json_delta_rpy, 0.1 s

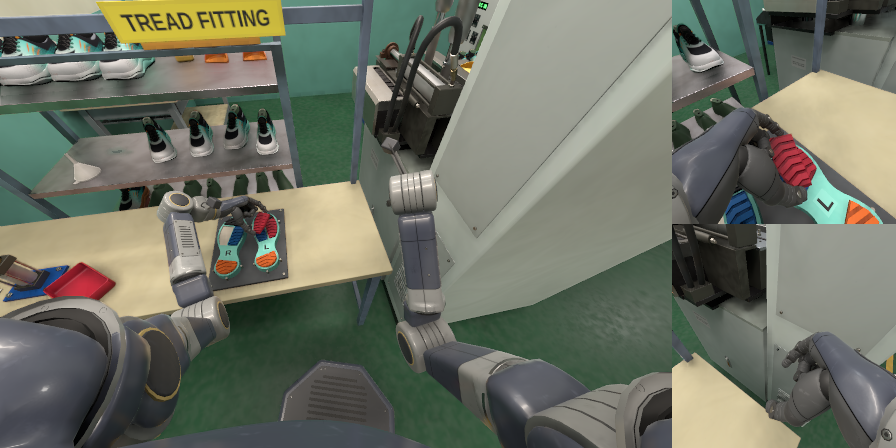R 545 -112 1075, 41 28 -86, 55 -83 -1, 32, tips 15 14 124, 15 80 126, 6 43 74, -10 40 66, -22 39 59. L 545 323 917, -3 -53 -85, -99 15 -6, 53, tips 16 -1 124, 15 -92 125, 6 -44 72, -10 -40 65, -21 -39 58. Base. Camera 108 10 1504, 61 7 -79, 12 -99 0

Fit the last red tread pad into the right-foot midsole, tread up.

{"left": {"position": {"x": -5.8, "y": 23.5, "z": 0.0}, "rotation": {"roll": -0.1, "pitch": 0.0, "yaw": 1.6}, "grip": 0.51}}
